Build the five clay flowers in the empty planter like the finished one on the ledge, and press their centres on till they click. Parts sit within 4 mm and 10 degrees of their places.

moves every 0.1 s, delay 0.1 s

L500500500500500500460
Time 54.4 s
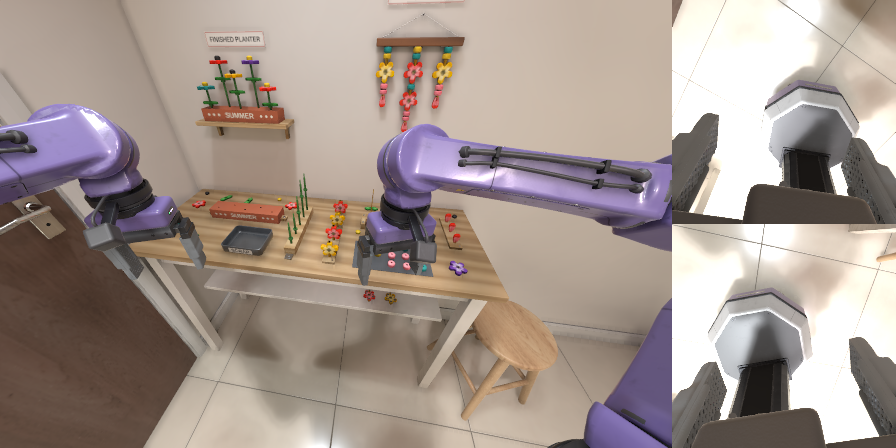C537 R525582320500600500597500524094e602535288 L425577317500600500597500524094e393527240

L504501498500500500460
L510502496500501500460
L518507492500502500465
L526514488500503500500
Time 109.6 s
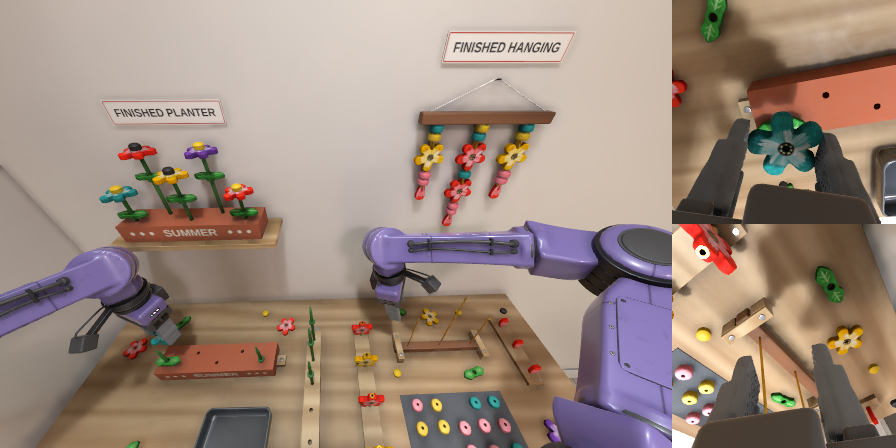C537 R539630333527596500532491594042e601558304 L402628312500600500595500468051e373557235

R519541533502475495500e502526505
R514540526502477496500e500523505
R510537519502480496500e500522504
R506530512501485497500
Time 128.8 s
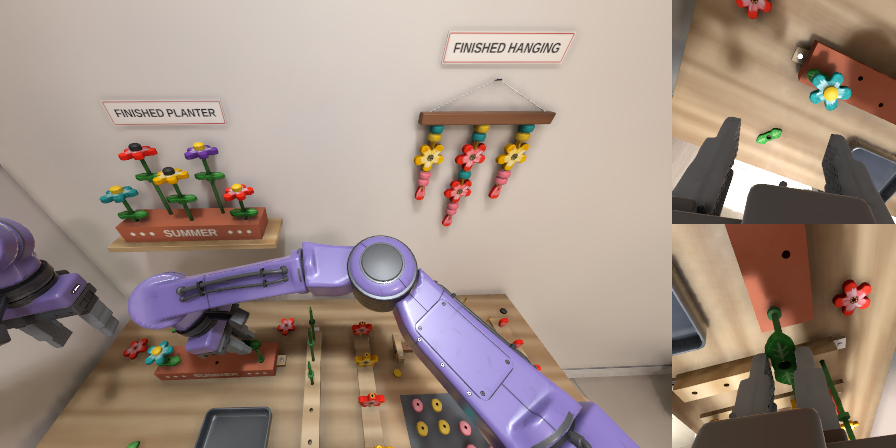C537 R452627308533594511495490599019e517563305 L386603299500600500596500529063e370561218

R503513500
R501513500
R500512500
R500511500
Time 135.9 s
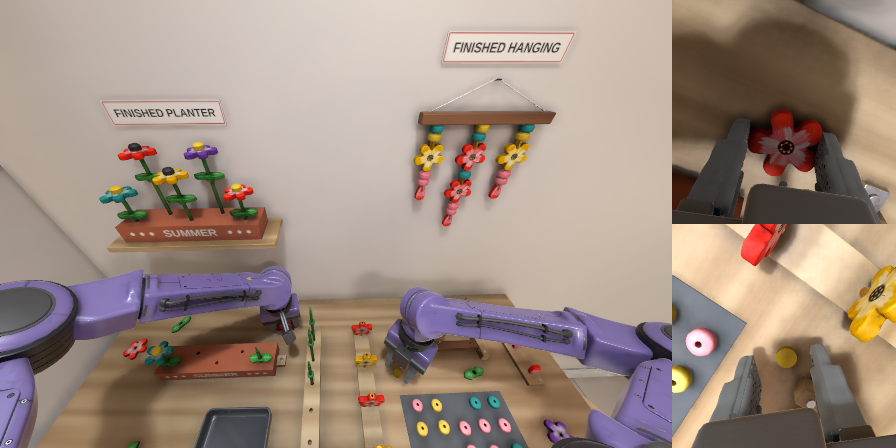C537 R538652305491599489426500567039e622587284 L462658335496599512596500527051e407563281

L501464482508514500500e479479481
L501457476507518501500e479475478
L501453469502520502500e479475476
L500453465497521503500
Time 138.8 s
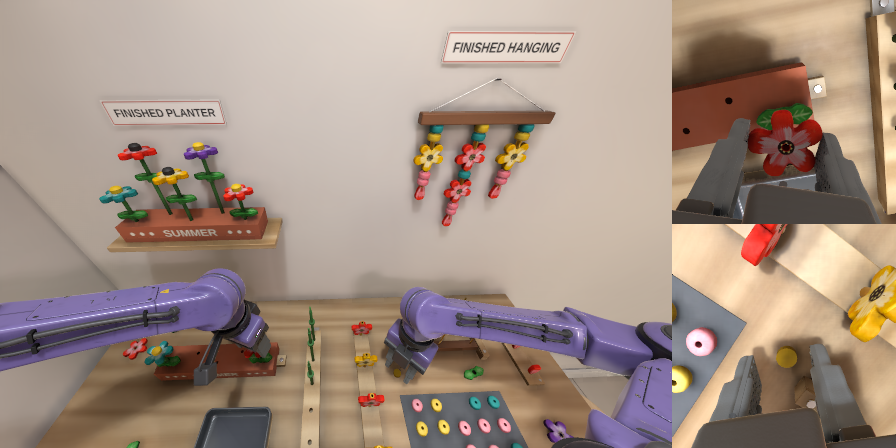C537 R538651305491599490426500567039e622587284 L454632308504599511595500468051e385553258

hold
hold
L500505499
L500509499
L500511499
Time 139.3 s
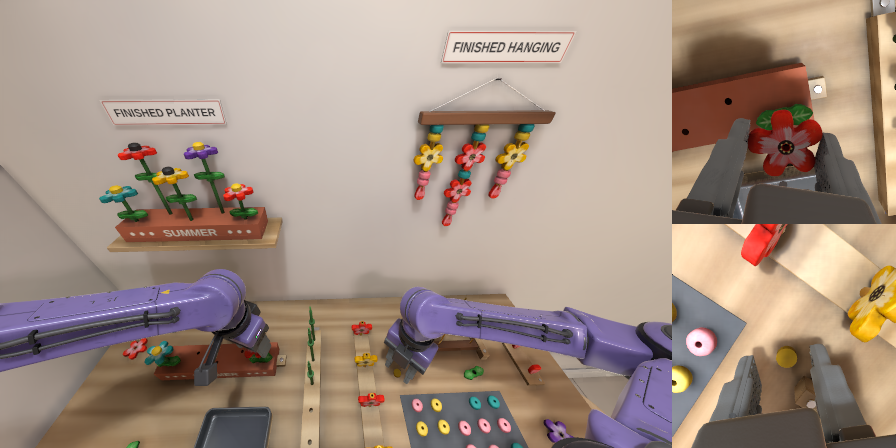C537 R538651305491599490426500567039e622587284 L454632308504599511595500468051e385553258

L500508500501500500514
hold
hold
hold
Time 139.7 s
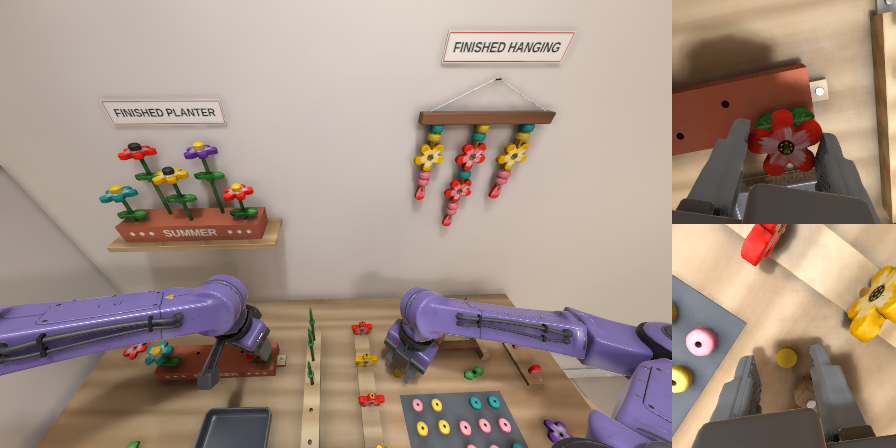C537 R538651305491599490426500567039e622587284 L454635308504599512595500468051e385554259

hold
hold
L500499500
L500492500
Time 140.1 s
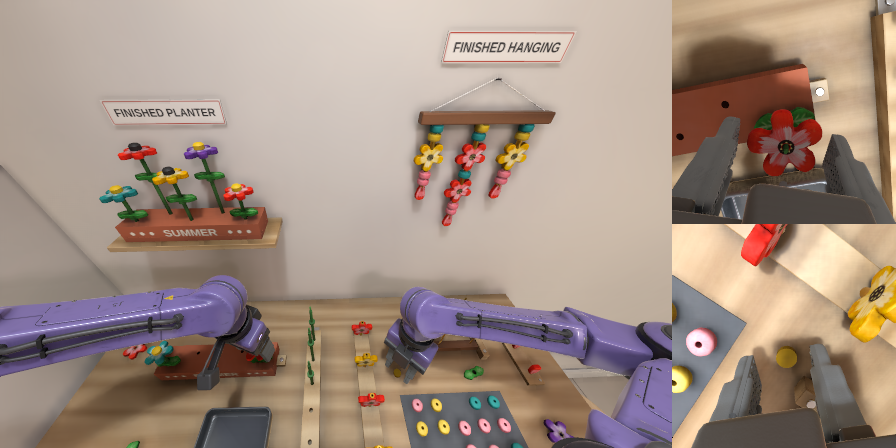C537 R538651305491599490426500567039e622587284 L454635308504599512595500468065e385554259

L501483499499500500500
L505471497498499500500e503487496
L513463494497498501465e509480499
L527459489496496502500e520473507
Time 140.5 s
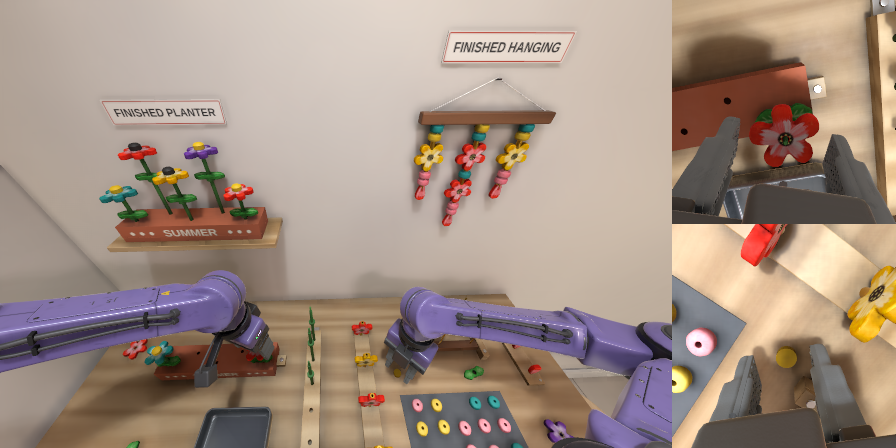C537 R538651305491599490426500567039e622587284 L454631308504599511595500468065e385552258

L541461485495495502500e531468514
L553469482495495502500e542468521
L560479480494495502500e548471524
L559492480495495501500e549479525
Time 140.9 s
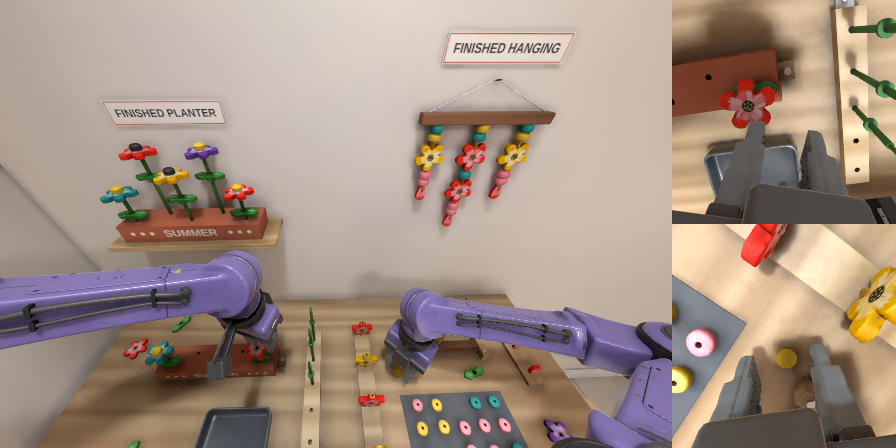C537 R538652305491599490426500567039e622587285 L465618304502600507596500472030e393543261

L553501481495495501500e546486524
L540509486496496500500
L526513490497497500500
L514511495
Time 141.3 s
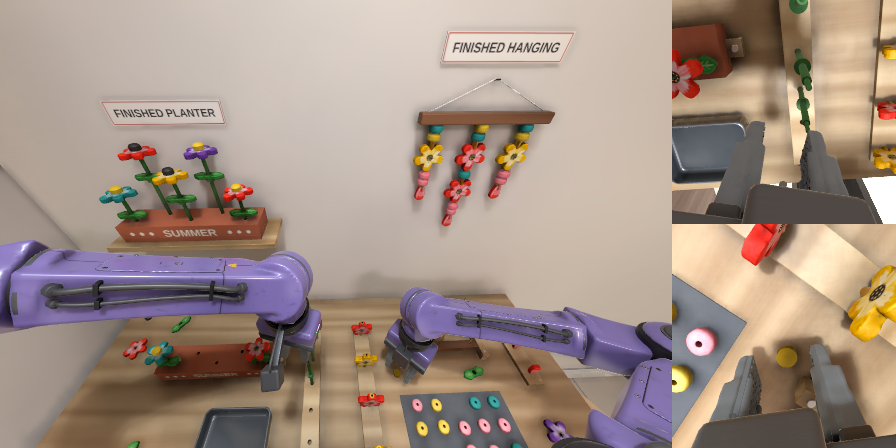C537 R538652305491599490426500567039e622587284 L482617299499600502597501478030e408537269

hold
hold
L500501500
hold
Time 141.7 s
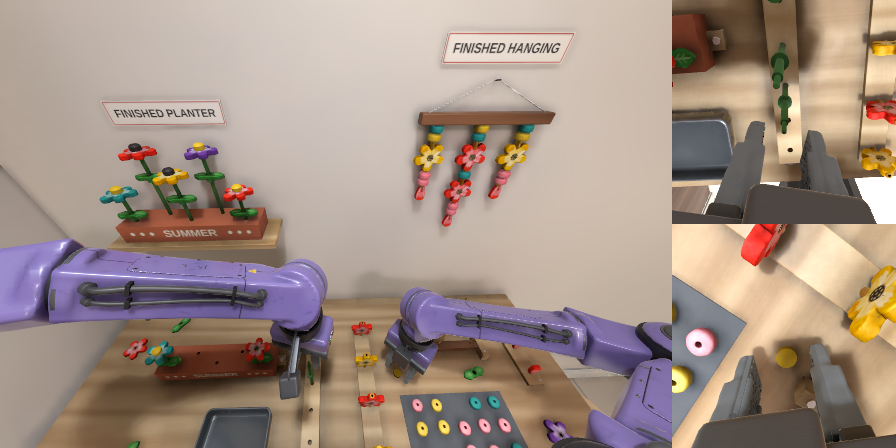C537 R538652305491599490426500567039e622587284 L486620297500600500598500479030e411537271

hold
L500511500
L500523500
L500534500e503516512
L500537500
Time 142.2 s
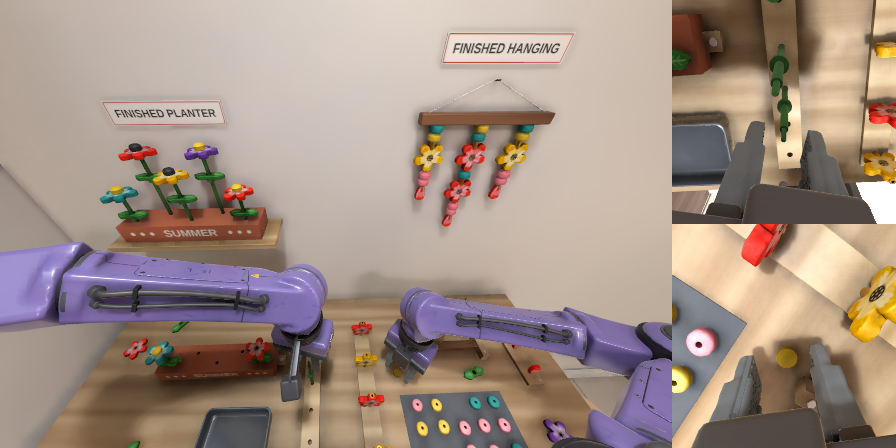C537 R538652305491599490426500567039e622587285 L486624298500600500598500479030e412538272

L500531500
L500522500
L500512500
hold
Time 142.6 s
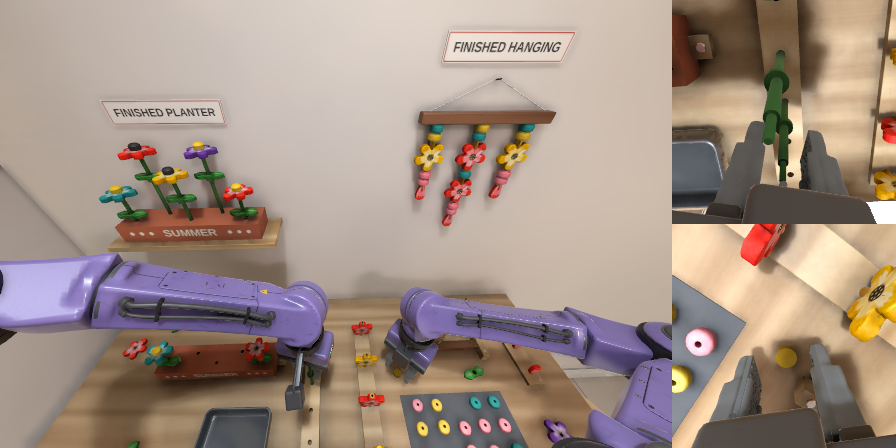C537 R538651305491599490426500567039e622587284 L486633297500600500598500479030e413543276

hold
L500500500500500499471
hold
hold
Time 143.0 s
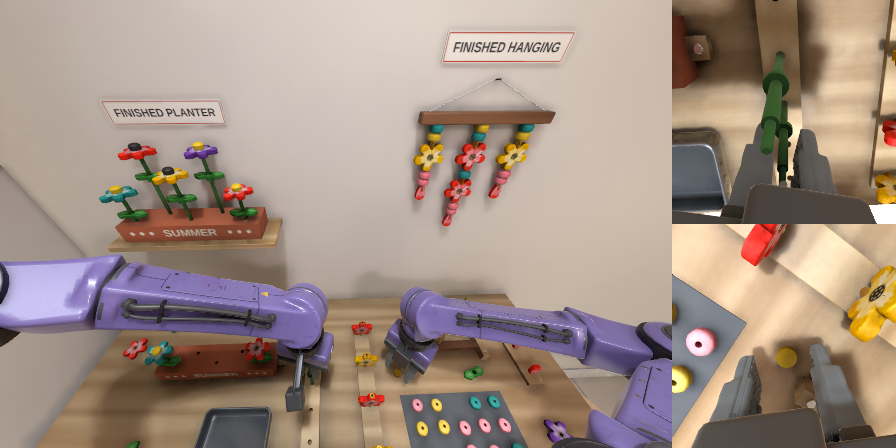C537 R538651305491599490426500567039e622587284 L486634298500600500598500479006e413543276

hold
L500498500
L500492500
L500483500
L499472499e495489491
